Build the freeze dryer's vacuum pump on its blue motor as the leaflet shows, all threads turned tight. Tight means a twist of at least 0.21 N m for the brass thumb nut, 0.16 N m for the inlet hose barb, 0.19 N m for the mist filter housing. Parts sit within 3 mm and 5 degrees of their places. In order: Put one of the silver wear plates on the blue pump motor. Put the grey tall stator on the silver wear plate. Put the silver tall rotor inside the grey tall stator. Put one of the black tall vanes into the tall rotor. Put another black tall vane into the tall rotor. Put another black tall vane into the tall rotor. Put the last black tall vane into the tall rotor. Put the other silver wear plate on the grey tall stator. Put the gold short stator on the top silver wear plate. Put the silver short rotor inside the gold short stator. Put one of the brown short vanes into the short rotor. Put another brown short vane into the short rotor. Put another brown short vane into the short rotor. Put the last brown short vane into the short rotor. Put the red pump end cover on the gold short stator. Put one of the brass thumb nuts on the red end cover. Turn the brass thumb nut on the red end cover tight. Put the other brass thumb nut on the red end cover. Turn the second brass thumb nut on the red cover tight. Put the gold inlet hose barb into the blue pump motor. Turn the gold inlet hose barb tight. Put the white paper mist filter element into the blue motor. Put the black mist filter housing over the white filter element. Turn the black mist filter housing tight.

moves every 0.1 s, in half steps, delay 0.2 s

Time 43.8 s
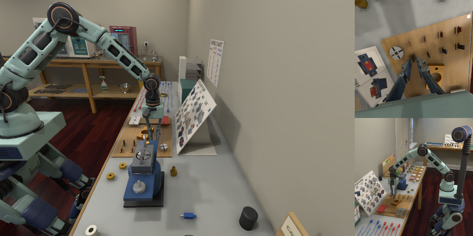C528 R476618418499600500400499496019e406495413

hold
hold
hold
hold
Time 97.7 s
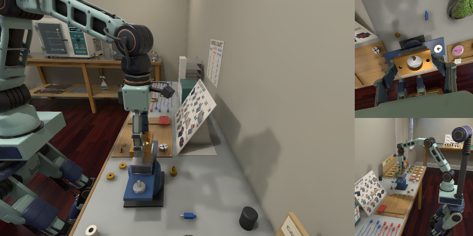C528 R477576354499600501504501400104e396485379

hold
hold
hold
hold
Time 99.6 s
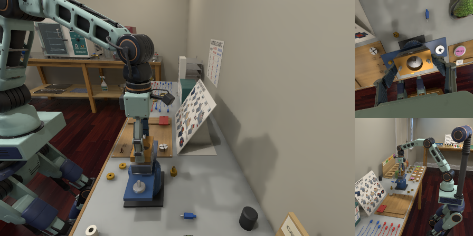C528 R477581354499600500504500400104e397486379

R500504500
R500504500
hold
hold
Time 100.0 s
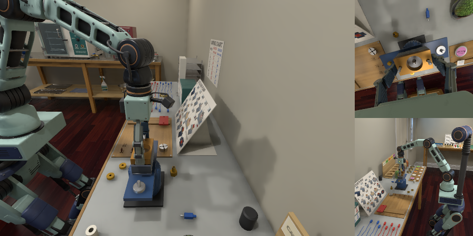C528 R477583354499600500504500400104e398486378

hold
R498500501500500500510
hold
hold
hold
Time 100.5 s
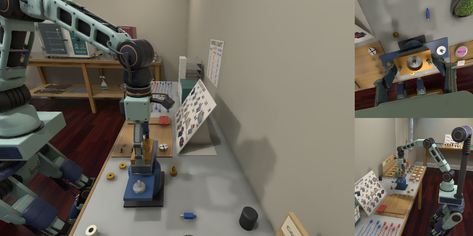C528 R477583354499600500504500400105e398486378

R500498500
R500484500
R500466500
R501442502
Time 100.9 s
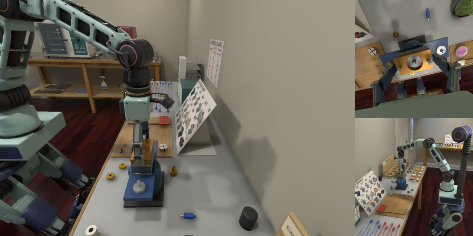C528 R476583354499600500504500400114e398486378

R504432511500504500500
R506442534500516500500
R510462560500528500500
R515482590500542500500
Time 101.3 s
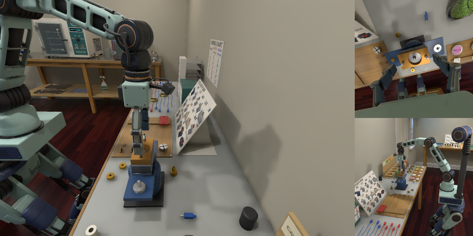C528 R477572355499600500503500400114e395484379

R519498609500552500500
R520510619500560500500
R521526617500564500500
R520552607502566499500
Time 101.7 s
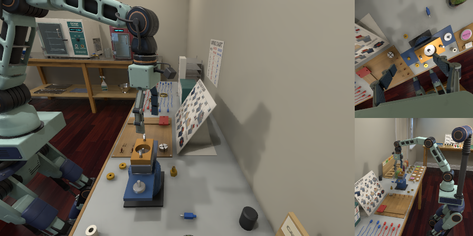C528 R480566373499600500473500404114e395483387

R521578594502568499460
R520598573502566499460
R518610559502562499460
R514612546499556498460
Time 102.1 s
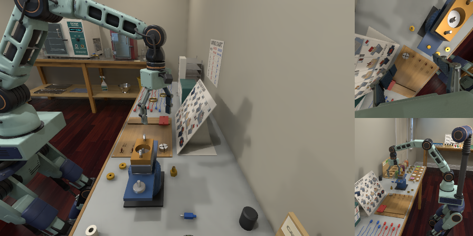C528 R484577396499600500430500429114e399486398

R512606540499548498460
R508592527501532498471
R504570511501516498500
R501546504
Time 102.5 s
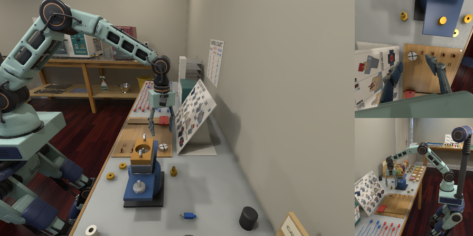C528 R487601408499600500407499464068e408495406

R501526502500502500500
R500512500
hold
hold
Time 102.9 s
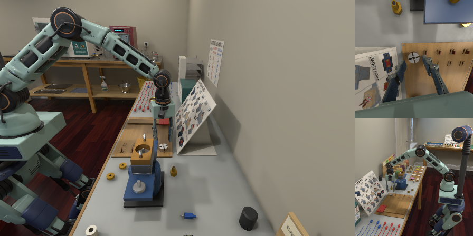C528 R487612410499600501404499472053e411499408

R500500500
R500502500
R500510500
R500518500
R500526500
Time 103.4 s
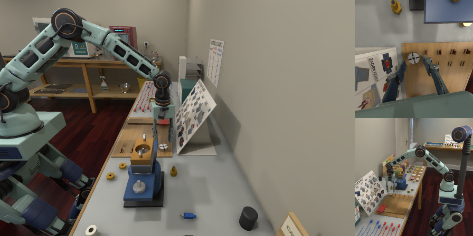C528 R487613410499600501404500472053e412500408

R500528500
R500524500
R500516500
hold
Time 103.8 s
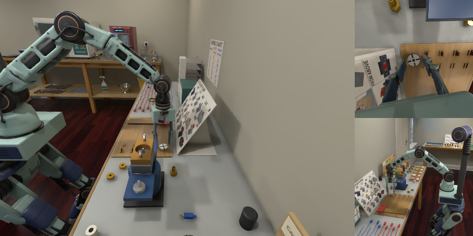C528 R487618409499600501404499472053e413502408

R500502500500500500483
hold
hold
hold
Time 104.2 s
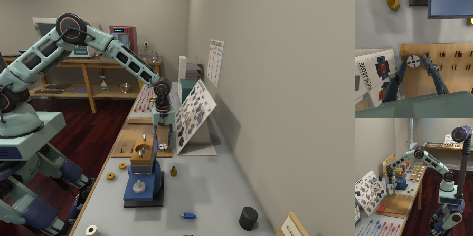C528 R487620409499600501404499472053e414503408

hold
hold
R500496500500500500493
R500486500500500500504
R500468500
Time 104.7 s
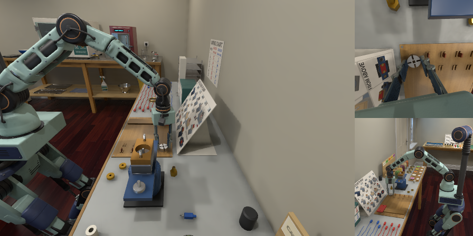C528 R487620409499600501404499472041e414503408

R499442498
R500418492500502500500
R496404480500504500500
R493394464500506500500
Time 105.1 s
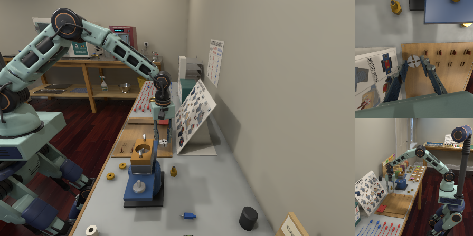C528 R487611409500600501404500472041e412500408

R489394451500508500500
R487394443501510502500
R487400439501510502500
R487404437500510500500
